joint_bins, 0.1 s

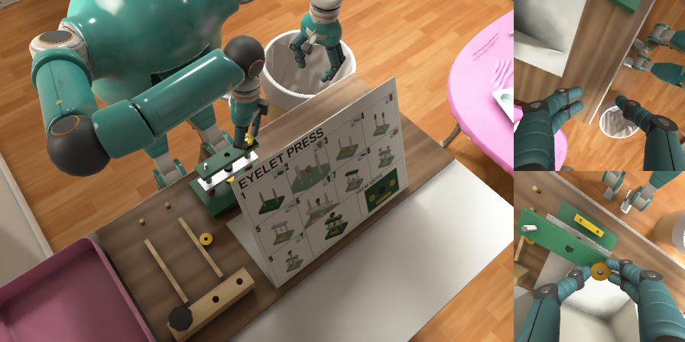R joints 132 45 -74 107 108 -92 -33, 415 5 173, 0 0 -100, -58 81 0, 20, tips 0 -19 145, 12 17 146, -12 19 146. L joints 142 92 -84 129 -60 94 -90, 374 232 214, 0 0 -100, -93 -37 0, 46, tips 0 32 145, 12 -31 146, -12 -31 146. Torso joints 344. Base. Camera 834 -287 900, -40 31 -86, 60 80 1

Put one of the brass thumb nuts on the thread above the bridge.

130 129 124 129 130 131 173 10 128 128 128 128 128 128 128 128 128 128 128 128 128 128 128 128 93 128 128 128 128 128 128 128 128 128 128 128 128 128
